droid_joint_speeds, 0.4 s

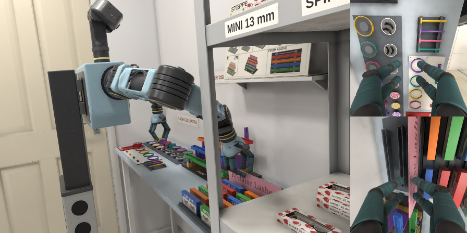R joints 62 85 -89 122 -125 53 49, 432 -345 103, 38 0 -93, -93 0 -38, 16, tips 19 -16 131, 19 16 131, -19 16 131, -19 -16 131. L joints 76 78 -94 125 -104 76 -131, 368 294 127, 1 0 -100, -100 -1 -1, 32, tips 19 24 131, 19 -24 132, -19 -25 132, -19 24 131. Torso joints 783. Base. Camera -145 -1118 451, 39 91 -14, 91 -41 -9

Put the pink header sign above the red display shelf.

[-0.03, -0.02, -0.02, -0.03, -0.04, -0.04, 0.02, 0.86, 0.000, 0.000, 0.000, 0.000, 0.000, 0.000, 0.000, 0.000, 0.000, 0.000, 0.000, 0.000, 0.00, 0.00, 0.00, 0.00, 0.00, 0.00, 0.00, 0.72, 0.000, 0.000, 0.000, 0.000, 0.000, 0.000, 0.000, 0.000, 0.000, 0.000, 0.000, 0.000, 0.000, 0.000, 0.000, 0.000]
